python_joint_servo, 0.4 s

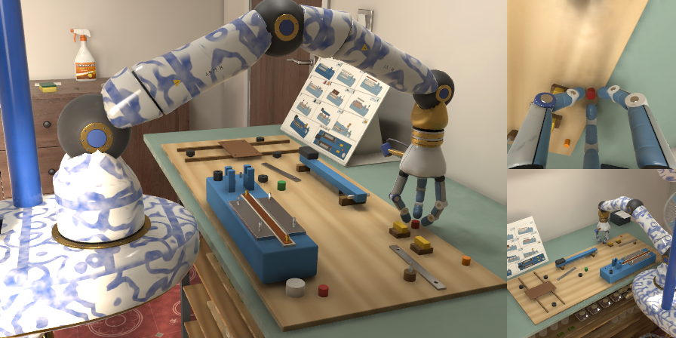R joints 1 57 -4 60 3 64 5, 662 -34 36, -1 0 -100, 99 -17 -1, 24, tips 0 -20 147, 17 10 147, -17 10 147. Torso joints 526. Base. Camera 13 -872 470, 32 89 -32, 94 -33 2
arm.servo_j([0.019, 0.986, -0.070, 1.055, 0.060, 1.112, 0.084])
arm.gripper.move(0.024)
arm.move_thumb(0.000, -0.020, 0.147)
arm.move_index(0.017, 0.010, 0.147)
arm.move_middle(-0.017, 0.010, 0.147)
torso.move(0.526)
base.move(0.000, 0.000, 0.000)

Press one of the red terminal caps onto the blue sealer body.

arm.servo_j([0.019, 0.994, -0.070, 1.060, 0.060, 1.097, 0.084])
arm.gripper.move(0.000)
arm.move_thumb(0.000, -0.012, 0.147)
arm.move_index(0.011, 0.006, 0.147)
arm.move_middle(-0.009, 0.005, 0.147)
